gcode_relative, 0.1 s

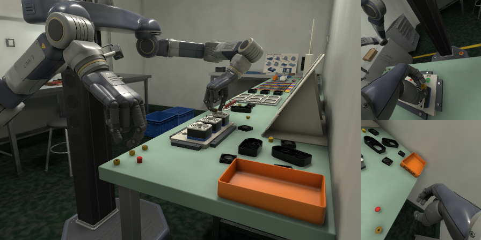R 451 -416 99, 0 0 -100, 100 0 0, 23, tips 15 28 124, 24 66 126, 6 66 125, -10 40 66, -22 39 59. L 464 85 68, 1 1 -100, 82 58 1, 16, tips 17 -32 124, 24 -64 126, 6 -61 124, -10 -42 57, -22 -41 52. Base. Camera 774 -791 267, -45 85 -26, 88 47 0

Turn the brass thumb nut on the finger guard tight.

T1 G91 G1 X0.0 Y0.0 Z0.0 A0.0 B0.0 C0.0 S23.4
T2 G91 G1 X-0.4 Y0.2 Z0.1 A0.0 B0.1 C11.9 S16.4
T2 M100 (thumb) -1.1 0.5 0.0
T2 M100 (ring) 0.1 -0.3 0.9
